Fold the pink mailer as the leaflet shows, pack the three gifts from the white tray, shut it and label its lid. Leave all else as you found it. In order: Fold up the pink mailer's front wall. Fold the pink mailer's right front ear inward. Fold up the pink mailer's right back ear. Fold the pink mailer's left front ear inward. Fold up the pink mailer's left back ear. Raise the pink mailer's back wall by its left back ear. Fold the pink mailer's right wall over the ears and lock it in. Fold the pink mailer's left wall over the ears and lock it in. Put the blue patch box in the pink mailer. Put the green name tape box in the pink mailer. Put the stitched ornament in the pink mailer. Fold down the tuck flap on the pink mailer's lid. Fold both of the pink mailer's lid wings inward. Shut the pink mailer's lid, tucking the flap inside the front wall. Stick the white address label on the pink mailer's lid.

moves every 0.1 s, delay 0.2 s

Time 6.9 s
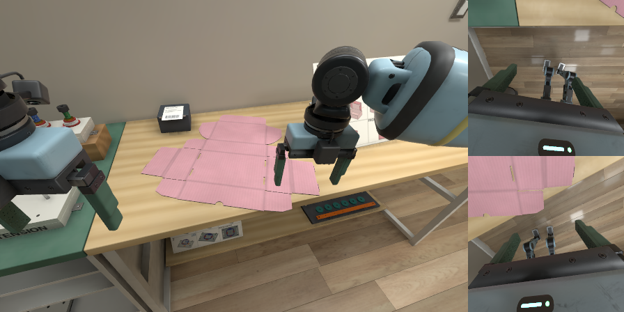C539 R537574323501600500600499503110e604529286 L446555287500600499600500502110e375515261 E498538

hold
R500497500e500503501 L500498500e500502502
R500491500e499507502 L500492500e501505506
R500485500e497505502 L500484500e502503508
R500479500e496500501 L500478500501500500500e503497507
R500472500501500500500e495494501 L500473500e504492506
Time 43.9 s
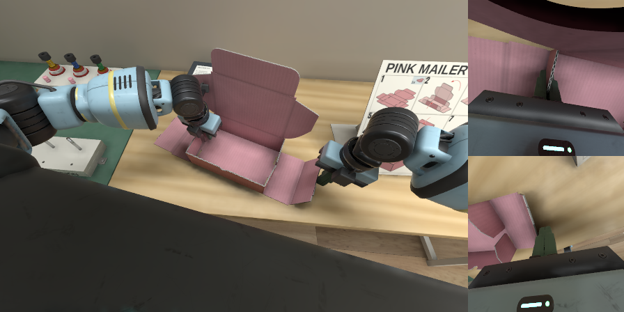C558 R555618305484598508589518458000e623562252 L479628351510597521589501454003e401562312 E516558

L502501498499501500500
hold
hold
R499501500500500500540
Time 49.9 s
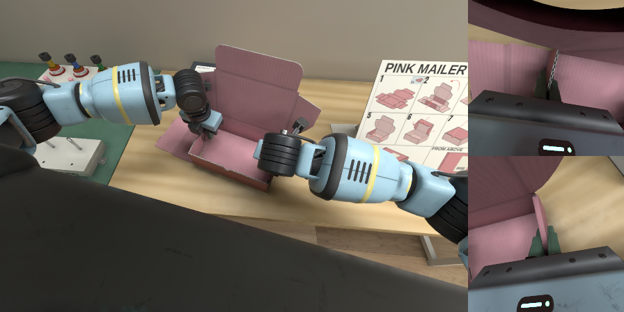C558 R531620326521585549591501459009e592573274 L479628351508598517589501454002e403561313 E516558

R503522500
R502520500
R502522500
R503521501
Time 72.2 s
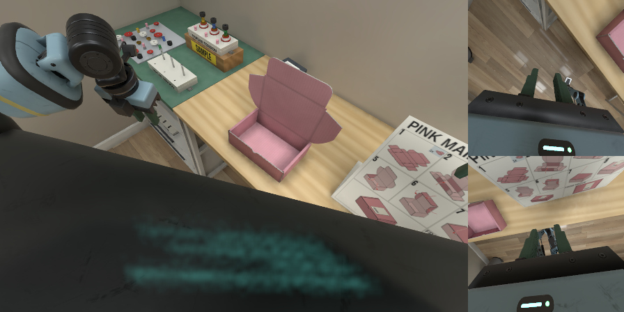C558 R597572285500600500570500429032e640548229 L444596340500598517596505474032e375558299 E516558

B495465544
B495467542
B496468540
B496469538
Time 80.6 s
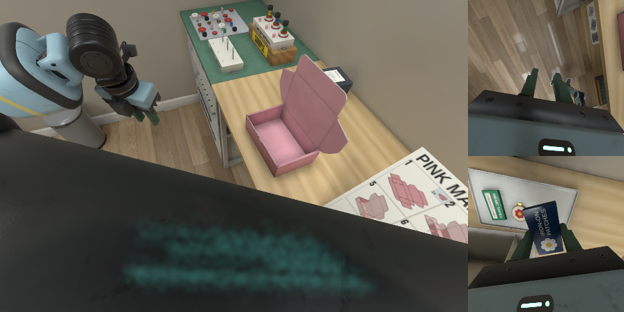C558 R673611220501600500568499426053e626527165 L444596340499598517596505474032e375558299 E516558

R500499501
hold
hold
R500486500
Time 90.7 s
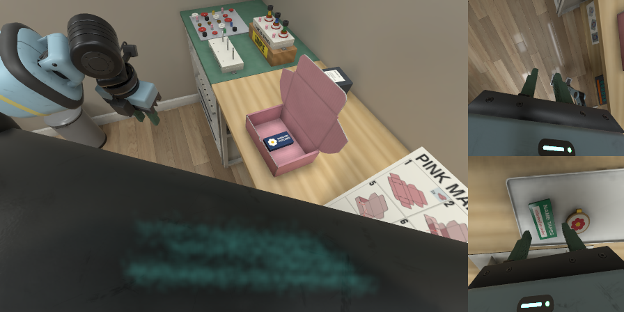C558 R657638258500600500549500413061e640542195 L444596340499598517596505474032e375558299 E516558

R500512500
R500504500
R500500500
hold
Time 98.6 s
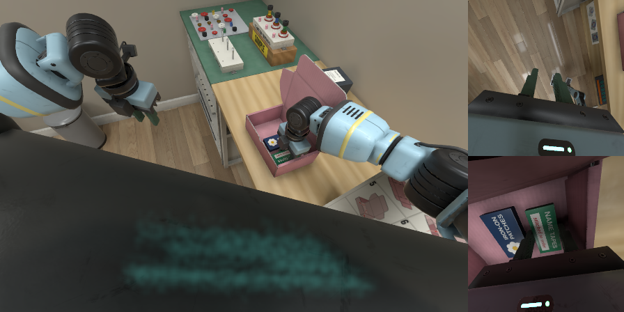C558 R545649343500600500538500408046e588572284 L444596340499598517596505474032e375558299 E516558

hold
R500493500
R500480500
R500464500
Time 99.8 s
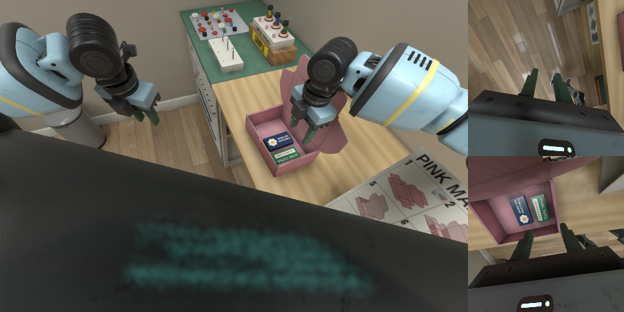C558 R546606337500600500538500407054e600554284 L444596340500598517596505474032e375558298 E516558

R525464457499502501500
R531468457499504501500
R537474459499506502500
R543480461499507503500
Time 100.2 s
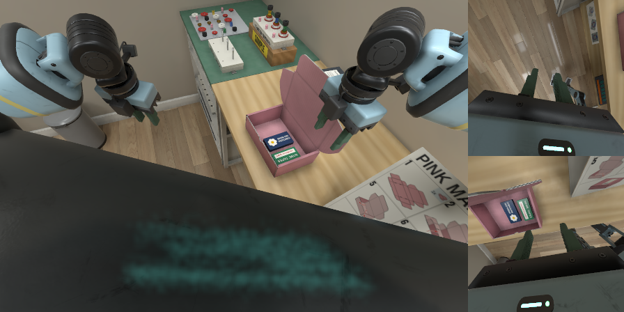C558 R555589319499600501536501407054e614546275 L444596340500598517596505474032e375558298 E516558

R547484463499507503500
R549486463499508503500e533492443
R549486463499508503500e529491439
R548486464499508503500e523492438
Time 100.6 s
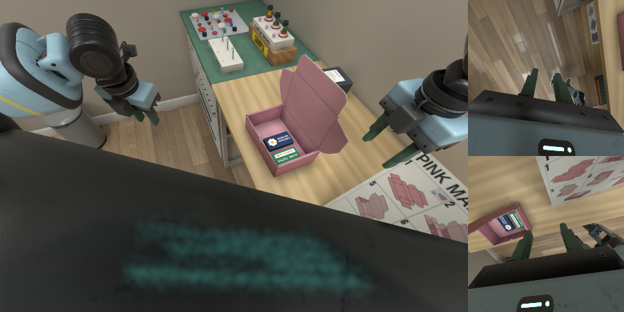C558 R573580303495600501526502403054e630543256 L444596340500598517596505474032e375558298 E516558

R548486465499508503500
R549489464499508503500
R550491463499508503500
R549494464499508503500
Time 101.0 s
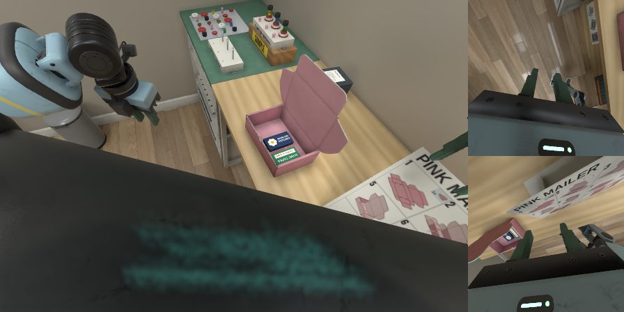C558 R594574288491600501514502401054e641540229 L444596339500598517596505474032e375558298 E516558

R549497464500508503500
R549499464500508503500
R550499463499508502500
R550500463499508502500
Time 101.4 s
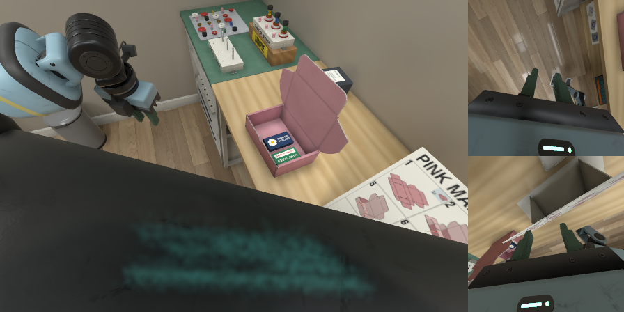C558 R616572272486599502502502400054e641537201 L444596339500598517596505474032e375558298 E516558

R549501464500508503500e487498464
R549506464500508503500
R548512465500507502500
R546521466499506502500
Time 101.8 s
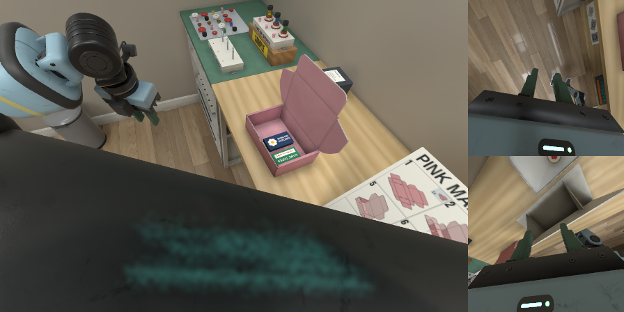C558 R637572256481598503490502401054e636535181 L444596340500598517596505474032e375558299 E516558

R542530470499505501500
R535541476499505501500
R525550482
R515557489500502500500e501505501
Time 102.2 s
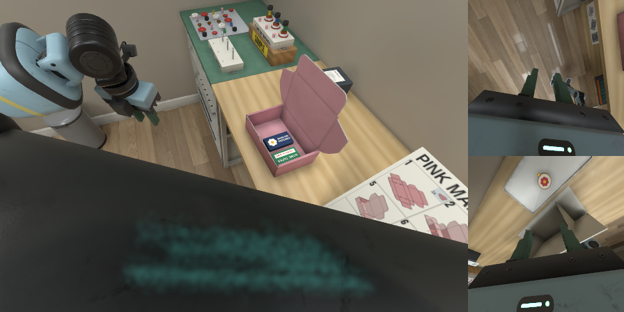C558 R656583242478598504481500402054e632534172 L444596340500598517596505474032e375558299 E516558

R507560496
R502560501
R501559500
R500550500
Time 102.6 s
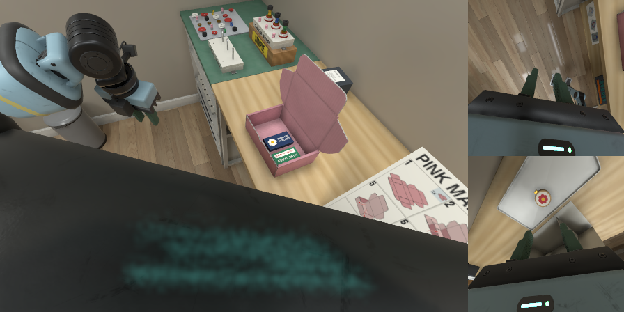C558 R662608238478597505478500402054e632535173 L444596340500598517596505474032e375558299 E516558

R500537500
R500522500
R500509501
hold
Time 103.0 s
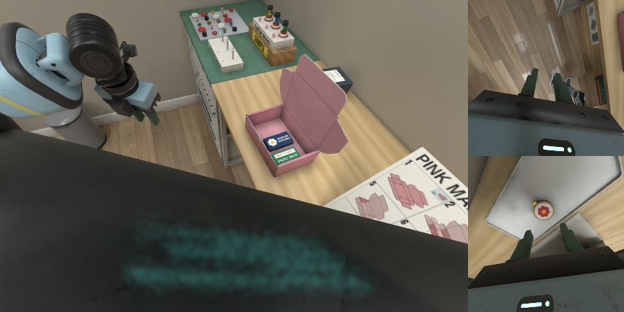C558 R662627238478597505479500402054e635537179 L444596340499598517596505474032e375558299 E516558

R500499500
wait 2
R500514500500500500516
R499528500
R499536500
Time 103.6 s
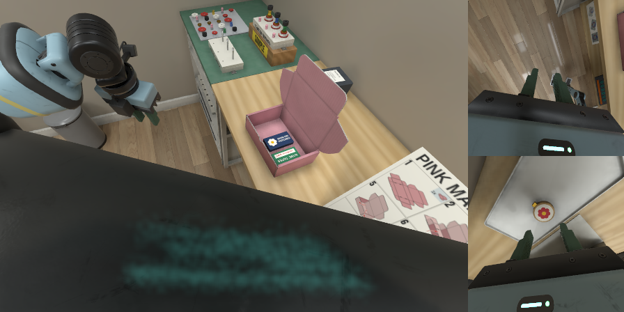C558 R662628238478597505478500402054e635537180 L444596340499598517596505474032e375558299 E516558

R500536500
R500531500
R500523500
R500513500
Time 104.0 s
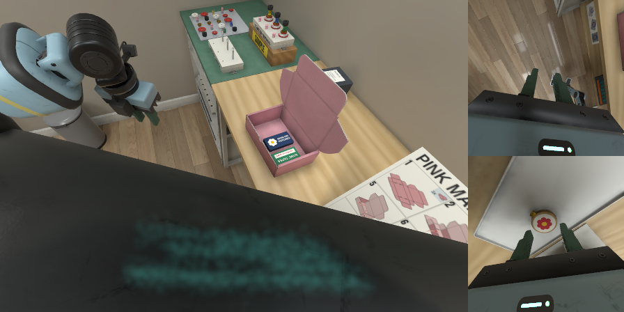C558 R661642238478597505479500402058e638540187 L444596340499598517596505474032e375558299 E516558

hold
hold
hold
hold
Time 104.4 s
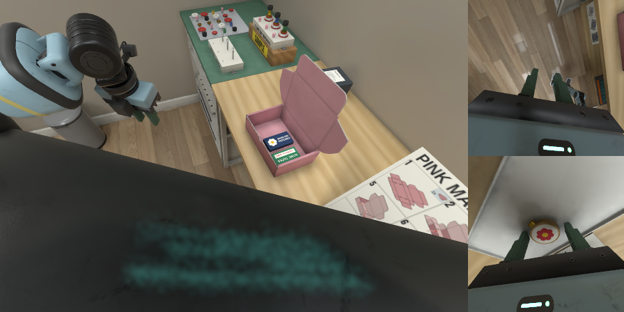C558 R661648238478597505479500402070e639542191 L444596340500598517596505474032e375558299 E516558

hold
hold
hold
R499500500
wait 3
R500500500500500500496
hold
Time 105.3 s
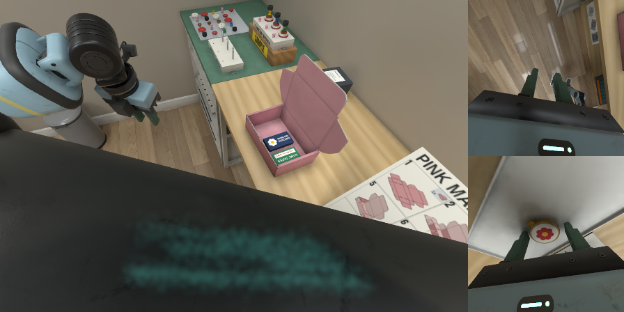C558 R661648238478597505479500402070e639542190 L444596340499598517596505474032e375558299 E516558

R500500500500500500496
hold
R500500500500500500496
hold
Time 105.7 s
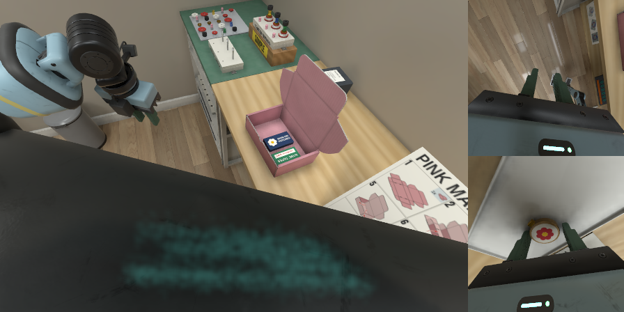C558 R661648238478597505479500402063e639542190 L444596340499598517596505474032e375558299 E516558

R500500500500500500496
hold
R500500500500500500496
hold
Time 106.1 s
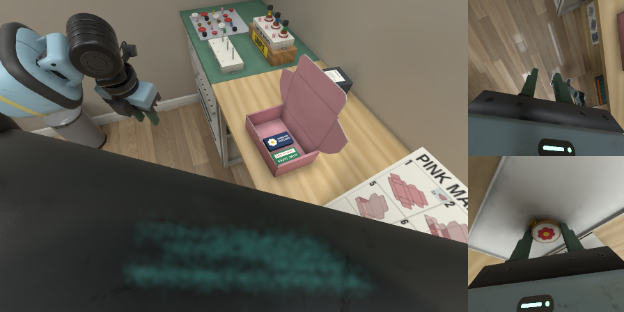C558 R661648238478597505479500402056e639542190 L444596340499598517596505474032e375558299 E516558

R500494500
R500484500
R500472500
R499462500e492492477
R499454499e490493474
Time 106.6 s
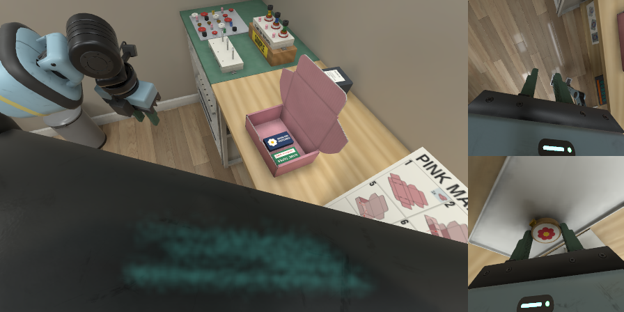C558 R661644238478597505479500402056e638541188 L444596340499598517596505474032e375558299 E516558

R499449500e489492475
R500448499e490493479
R500449500
R500457500
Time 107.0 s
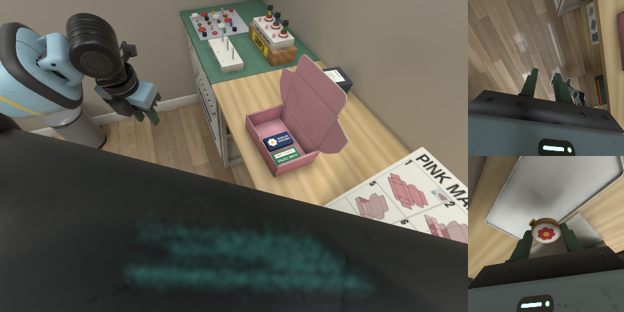C558 R661623238478598505478500402056e635537178 L444596339499598517596505474032e375558298 E516558

R499470500
R499482500
R500493500
hold
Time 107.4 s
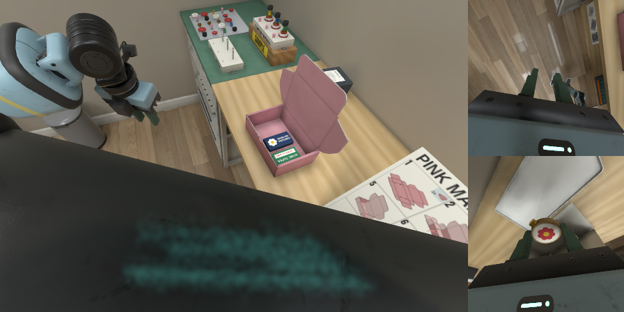C558 R661607238478597505478500402056e632535173 L444596340499598517596505474032e375558299 E516558

hold
R500500500
R500498500
R500487500
R499474501
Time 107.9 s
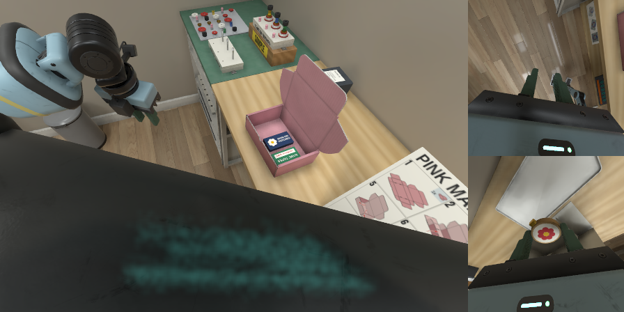C558 R661606238478597505478500402056e632535172 L444596340499598517596505474032e375558299 E516558

R496459503
R491450506e499501498
R481450514
R471457522
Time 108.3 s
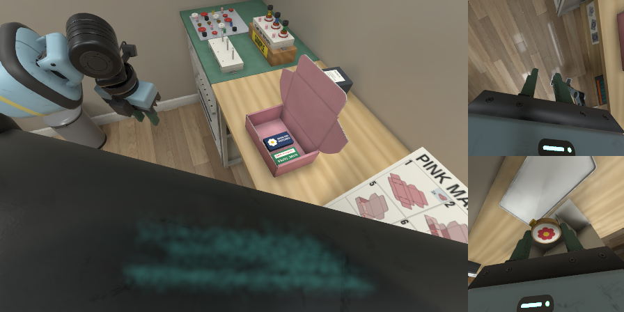C558 R660596238478597505478500402056e631534171 L444596340499598517596505474032e375558299 E516558

R462466528
R457474532
R453483534
R451491534
